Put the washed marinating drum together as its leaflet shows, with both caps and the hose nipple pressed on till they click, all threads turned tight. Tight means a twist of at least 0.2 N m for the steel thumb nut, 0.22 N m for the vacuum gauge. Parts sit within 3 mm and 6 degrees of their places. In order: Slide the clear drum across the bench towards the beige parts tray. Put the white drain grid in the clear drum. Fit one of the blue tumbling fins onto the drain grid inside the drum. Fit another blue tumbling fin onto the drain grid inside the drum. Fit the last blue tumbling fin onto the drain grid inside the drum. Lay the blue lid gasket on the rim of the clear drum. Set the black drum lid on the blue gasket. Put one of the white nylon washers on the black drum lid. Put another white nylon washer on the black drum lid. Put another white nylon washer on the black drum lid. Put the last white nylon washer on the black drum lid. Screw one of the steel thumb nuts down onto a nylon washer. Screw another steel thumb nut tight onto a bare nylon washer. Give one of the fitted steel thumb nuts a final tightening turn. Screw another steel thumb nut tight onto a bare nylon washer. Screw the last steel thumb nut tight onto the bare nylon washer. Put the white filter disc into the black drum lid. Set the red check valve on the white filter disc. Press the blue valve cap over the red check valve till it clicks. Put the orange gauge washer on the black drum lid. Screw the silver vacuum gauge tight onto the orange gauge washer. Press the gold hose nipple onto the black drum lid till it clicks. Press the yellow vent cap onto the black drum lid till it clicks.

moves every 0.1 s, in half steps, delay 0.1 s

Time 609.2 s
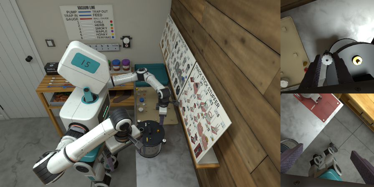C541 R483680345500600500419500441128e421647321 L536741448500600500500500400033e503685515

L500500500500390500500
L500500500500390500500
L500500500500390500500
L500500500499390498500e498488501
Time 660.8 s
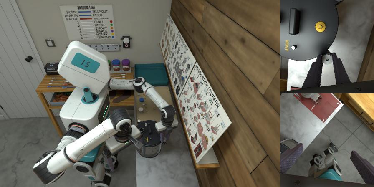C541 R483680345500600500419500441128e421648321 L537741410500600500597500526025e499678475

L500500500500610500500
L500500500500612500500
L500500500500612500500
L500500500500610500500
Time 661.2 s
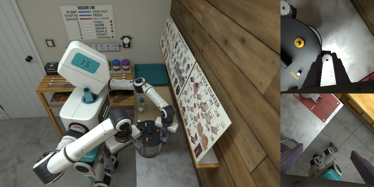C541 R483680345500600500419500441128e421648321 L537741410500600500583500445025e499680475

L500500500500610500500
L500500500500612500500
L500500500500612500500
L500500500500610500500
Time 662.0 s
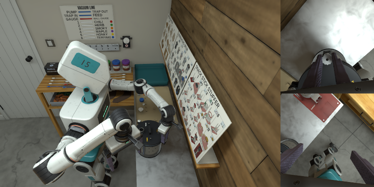C541 R483680345500600500419500441128e421648321 L537741410500600500436500423025e500682475

L500500500500502500500
L500500500
hold
L500500500500492500500
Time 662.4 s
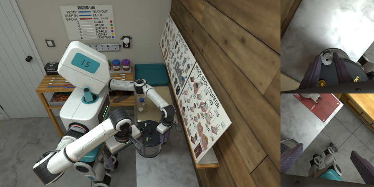C541 R483680345500600500419500441128e421648321 L537741410500600500429500429033e500682475

L500500500500454500500e499490498
L500500500500412500500
L500500500500392500500
L500500500500388500500
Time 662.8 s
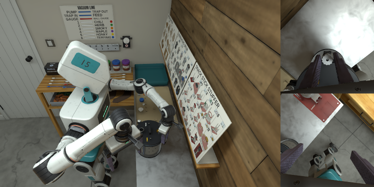C541 R483680345500600500419500441128e421647321 L537741410500600500458500409033e500681475

L500498500500390500500
L500500500500390500500
L500500500500388500500
L500500500500390500500
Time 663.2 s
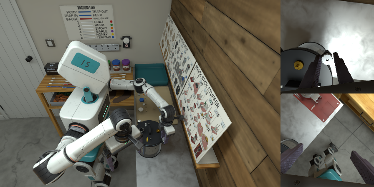C541 R483680345500600500419500441128e421647321 L537741410500600500540500408033e500680475

L500500500500390500500
L500500500500388500500
L500500500500390500500
L500500500500390500500
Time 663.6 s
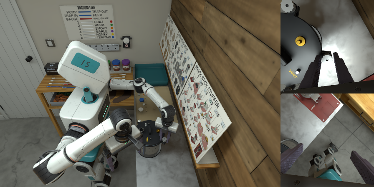C541 R483680345500600500419500441128e421647321 L537741410500600501595500470033e499679475

L500500500499390498500
L500500500499390498500
L500500500500388500500e496490498
L500500500500396500467
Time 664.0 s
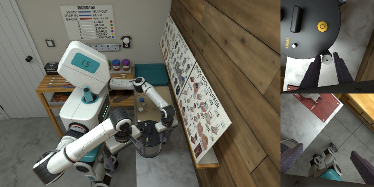C541 R483680345500600500419500441128e421647321 L537741410500600500586500551033e499678475

L500500500500436500500
hold
hold
hold
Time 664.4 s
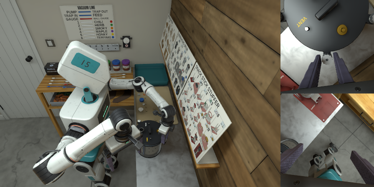C541 R483680345500600500419500441128e421647321 L537741410500600500551500586033e498676475

L500500500500500500500
L500500500500508500500
L500500500500548500500
L500500500500592500500
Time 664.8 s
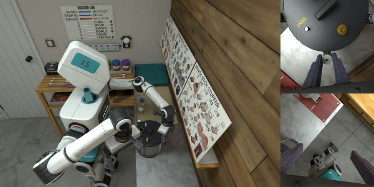C541 R483680345500600500419500441128e421647321 L537741410500600500553500585025e498677475

L500500500500610500500
L500500500500612500500
L500500500500614500500
L500500500500614500500
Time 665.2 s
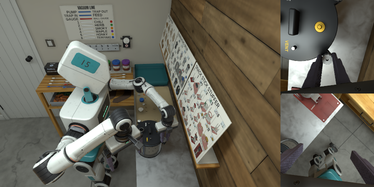C541 R483680345500600500419500441128e421647321 L537741410500600500597500524025e499678475

L500500500500614500500
L500500500500614500500
L500500500500614500500
L500500500500614500500
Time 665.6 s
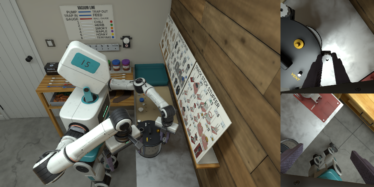C541 R483680345500600500419500441128e421647321 L537741410500600500581500442025e499680475

L500500500500616500500
L500500500500610500500
L500500500500568500500
L500500500500524500500
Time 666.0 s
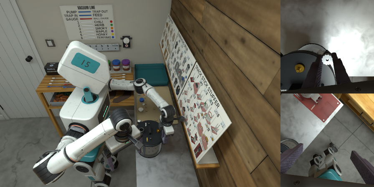C541 R483680345500600500419500441128e421647321 L537741410500600500510500401025e500681475

hold
hold
L500500500500546500500
L500500500500590500500
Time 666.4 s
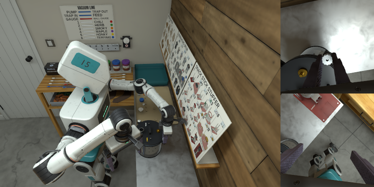C541 R483680345500600500419500441128e421647321 L537741410500600500501500400025e500681475

L500500500500604500500
L500500500502596499500
L500500500502560499500
L500500500500524500500
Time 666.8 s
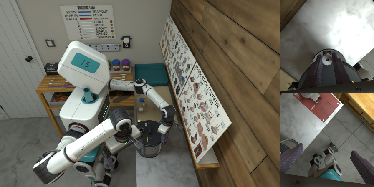C541 R483680345500600500419500441128e421647321 L537741410500600500437500422026e500682475

hold
hold
L500500500500500500510
L500500500500500500508
hold
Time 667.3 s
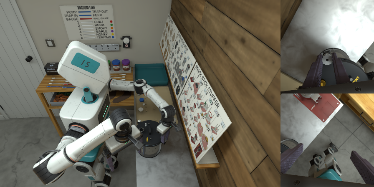C541 R483680345500600500419500441128e421647321 L537741410500600500429500429025e500682475

hold
hold
hold
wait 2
L498470501
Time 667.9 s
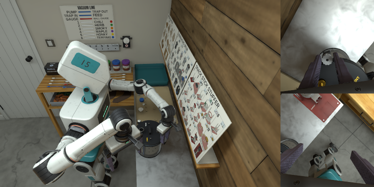C541 R483680345500600500419500441128e421647321 L537741410500600500429500429033e500682475

L497440507500500500503
L493428525500496500500
L487434548500492500500e504458554
L481458577500486500500
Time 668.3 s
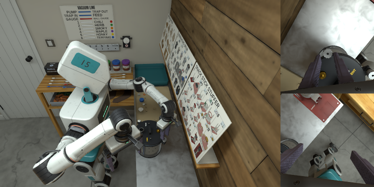C541 R483680345500600500419500441128e421647321 L536730413500600500430500428033e499677477

L476482598500482500500
L473496604500482503500
L472500606500480503500
L470506607501480502500
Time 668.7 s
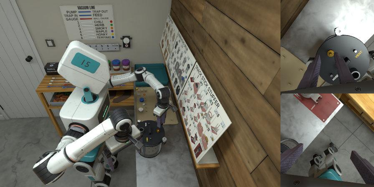C541 R483680345500600500419500441128e421647321 L532724432501600499439500421036e502672500

L472512606501482502500
L473518604502482503500
L473522604502480503500e469514598
L472528603501480502500e460514596
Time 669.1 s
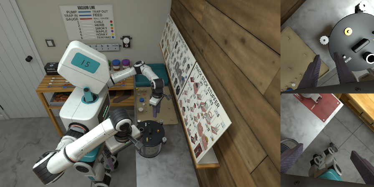C541 R483680345500600500419500441128e421647321 L525727455501600500451500413036e498675524

L471532601501482502500
L473538600501482502500
L474540599501482502500
L475542596501482502500
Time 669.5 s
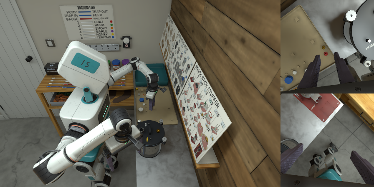C541 R483680345500600500419500441128e421648321 L519734478501600500465500406036e488680546

L475544596501484502500
L475544596501484502500
L475544596501482502500
L475544596501482502500
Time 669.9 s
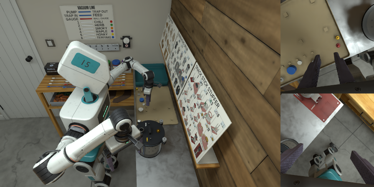C541 R483680345500600500419500441128e421648321 L514743499501600499477500403036e473688562

L475544596501484502500
L475544596501484502500
L475544596502482499500
L475542596502482499500
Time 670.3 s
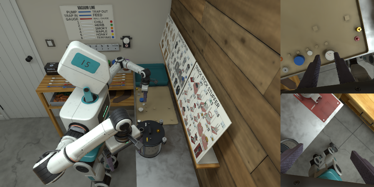C541 R483680345500600500419500441128e421648321 L508753521500600499490499400036e454694573

L474542594501484502500
L475544596501484502500
Re500500500 L476544595502482499500e430514508
L475542596502482499500e438514502
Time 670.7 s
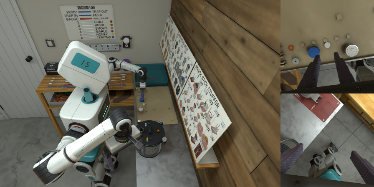C541 R483680345500600500419500441128e421648321 L502763542500600499504499400036e436697577

L475542593502482499500e446510499
L478540587500484500500
L480534575500486500500
L484526558503490500500
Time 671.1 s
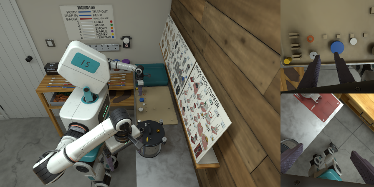C541 R483680345500600500419500441128e421647321 L497772562500600499517499401036e423699577

L490516539503494500500
L495508518
hold
hold
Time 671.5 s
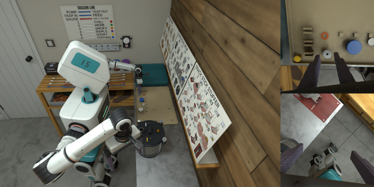C541 R483680345500600500419500441128e421647321 L494776572500600500522500402036e420699577

hold
L500518500
L500536500
L500538500
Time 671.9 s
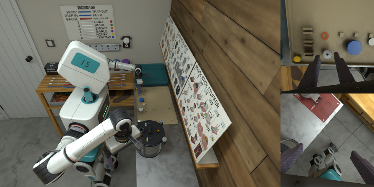C541 R483680345500600500419500441128e421647321 L494778572500600500522500402036e420699577

L500532500
L502524499
L500518500e497506500
L500510500
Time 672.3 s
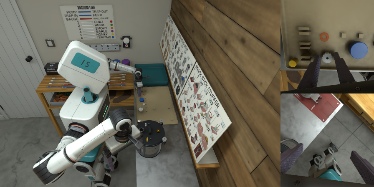C541 R483680345500600500419500441128e421647321 L494785571500600500522500402036e422698577

hold
hold
L499500498500500500464
hold
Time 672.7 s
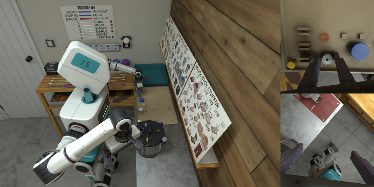C541 R483680345500600500419500441128e421648321 L494787571500600500522500402036e422699577

hold
hold
hold
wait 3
L500470497500496500500
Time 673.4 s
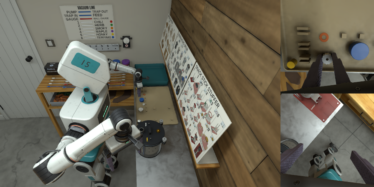C541 R483680345500600500419500441128e421648321 L494787571500600500522500402025e422699577

L500440490500490500500
L499430464500472500500
L501434438500452500500
L501442421500440500500
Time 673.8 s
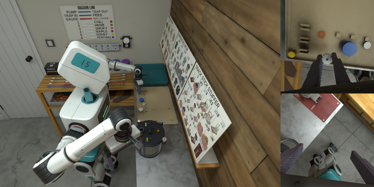C541 R483680345500600500419500441128e421648321 L494774566500600500537500407025e420699577

L499450412498432501500e523504501
L500454410498428501500e531504503
L502454408498428501500e543498502
L500454407498428501500
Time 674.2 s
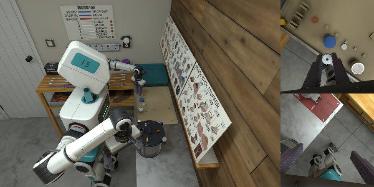C541 R483680345500600500419500441128e421647321 L494763547500600501579500438025e425699577

L499454408498428501500
L500454410497428500500
L502454408497428500500
L500452407498426501500
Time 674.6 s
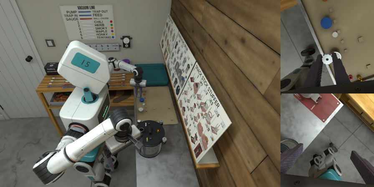C541 R483680345500600500419500441128e421647321 L494753526500600501599500488025e437697577

L500452410498426501500
L500456410497428500500
L500458410499428498500
L500460410500428500500e586454452
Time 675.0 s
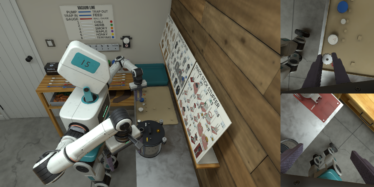C541 R483680345500600500419500441128e421647321 L494742506500600500591500542025e456691572

L502464408498426501500
L502468408497426500500
L499474408497428500500
L500480410498428501500
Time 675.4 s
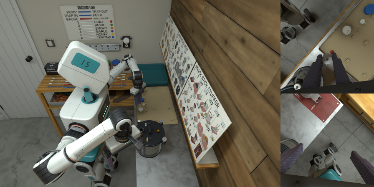C541 R483680345500600500419500441128e421647321 L494735486500600501555499584025e475681559

L500486410498428501500
L500492410499428498500e546458423
L498496411499428498500e538456422
L500498420499434498500
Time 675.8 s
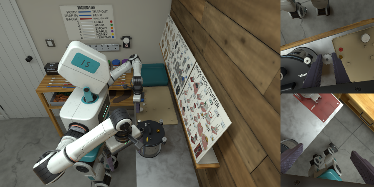C541 R483680345500600500419500441128e421647321 L494732466500600501503499600025e488672542

L501500428497442500500
L501500446497456500500
L500500466500472500500
L500500483500486500500
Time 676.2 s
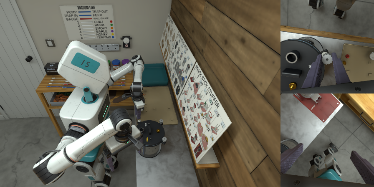C541 R483680345500600500419500441128e421647321 L494732452500600500465500594025e493666528

hold
hold
hold
L507512503
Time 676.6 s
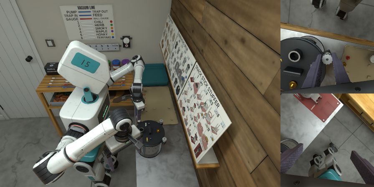C541 R483680345500600500419500441128e421647321 L494732450500600500461500592025e494665525

L513524505
L513524505
L507518503
L501510502
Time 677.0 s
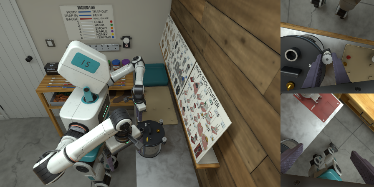C541 R484680345500600500419500441128e421647321 L496736451500600500461500592025e495667526

hold
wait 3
L500500500
L500504500
L500508500
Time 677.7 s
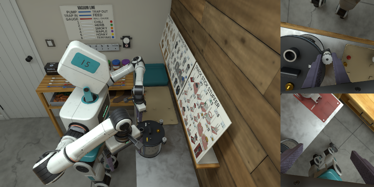C541 R483680345500600500419500441128e421647321 L496737451500600500461500592025e495668526

L498510501
L500512500
L500510500
L500508500
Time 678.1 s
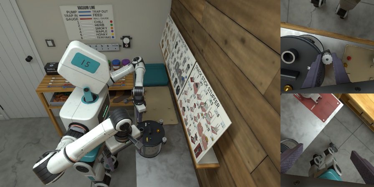C541 R483680345500600500419500441128e421647321 L496739451500600500461500592025e495669526

L500500500
hold
hold
hold
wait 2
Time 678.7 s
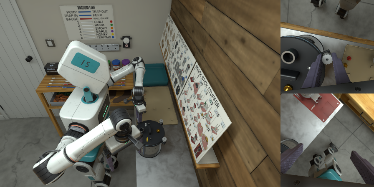C541 R483680345500600500419500441128e421647321 L496739451500600500461500592025e495669526

L502500499500548500504
L502500499500598500500
L502500499498614501500
L502500499498614501500
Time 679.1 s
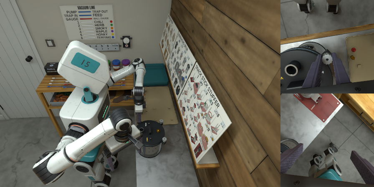C541 R483680345500600500419500441128e421647321 L496739451500600500508500600025e496671526

L502500499499614498500e506518501
L502500499499616498500
L502500499500616500500
L502500499500614500500
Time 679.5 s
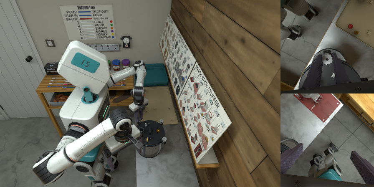C541 R483680345500600500419500441128e421647321 L496739451500600500582500557025e498676526

L502500499500614500500e504514502
L502500499500616500500
L502500499500616500500
L502500499500614500500
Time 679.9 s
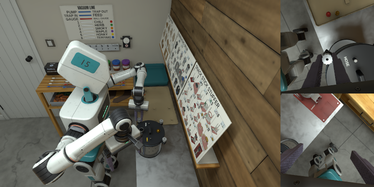C541 R483680345500600500419500441128e421647321 L496739451500600501596500473025e499680526

L502500499500614500500
L502500499500616500500e503514498
L502500499500616500500
L502500499500614500500
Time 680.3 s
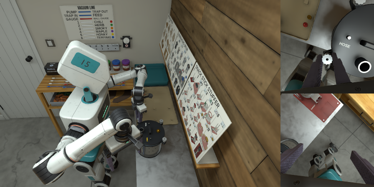C541 R483680345500600500419500441128e421647321 L496739451500600500541500409025e500684525

L502500499500614500500
L502500499500616500500e500502497
L502500499500616500500e497484502
L502500499500616500500
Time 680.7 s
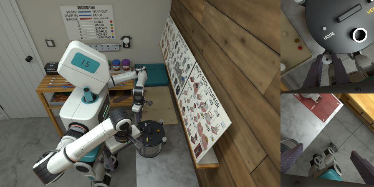C541 R483680345500600500419500441128e421647321 L496740451500600500456500410025e501687525

L502500499500616500500
L502500499500606500510e502508496
L502500499499566498508
hold
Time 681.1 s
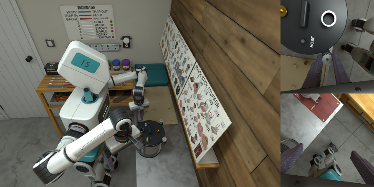C541 R483680345500600500419500441128e421647321 L496740451500600500405500470025e501688525

hold
L500500500500500500500
hold
L498500501502492499500
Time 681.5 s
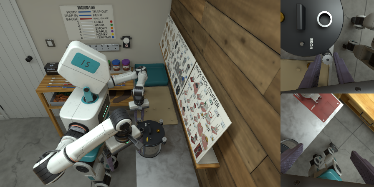C541 R483680345500600500419500441128e421647321 L496739451500600499403500474033e501688525

L500500500500452500500
L500500500500410500500
L500500500500390500500
L500500500500388500500
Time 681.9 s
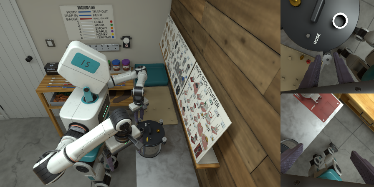C541 R483680345500600500419500441128e421647321 L496740451501600500425501434033e500687525

L500500500498388501500e495482503
L500500500498388501500
L500500500500388500500
L500500500500388500500
